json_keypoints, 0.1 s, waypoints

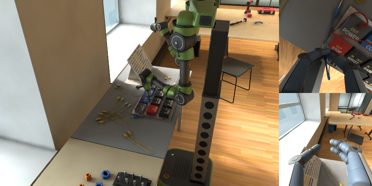R 469 -635 509, 15 -92 -35, -98 -19 9, 24, tips 0 -21 145, 12 20 147, -12 20 147. L 340 47 175, -20 11 -97, 43 -89 -18, 0, tips 0 10 144, 12 3 140, -12 -14 146. Base. Camera -127 1641 1313, 27 -79 -55, -95 -31 -2
{"right": {"points": [451.2, -523.7, 550.8, 490.6, -630.5, 506.9, 447.9, -638.9, 510.8], "thumb": [0.0, -20.7, 145.1], "index": [11.5, 19.9, 146.7], "middle": [-11.5, 20.2, 146.5]}, "left": {"points": [363.6, 34.1, 291.9, 344.2, 38.0, 173.1, 335.7, 55.7, 176.7], "thumb": [0.0, 9.7, 143.8], "index": [11.5, 2.6, 140.3], "middle": [-11.5, -14.2, 145.7]}, "base": [0.0, 0.0, 0.000]}

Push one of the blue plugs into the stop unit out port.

{"right": {"points": [451.8, -524.3, 552.0, 490.8, -630.7, 506.9, 448.0, -639.0, 510.7], "thumb": [0.0, -20.8, 145.0], "index": [11.5, 19.8, 146.1], "middle": [-11.5, 20.1, 146.6]}, "left": {"points": [381.0, 36.2, 289.8, 349.8, -4.1, 180.7, 339.6, 13.1, 179.2], "thumb": [0.0, -8.8, 134.5], "index": [11.5, 7.4, 137.5], "middle": [-11.5, 14.9, 129.4]}, "base": [-0.1, 0.0, 0.000]}
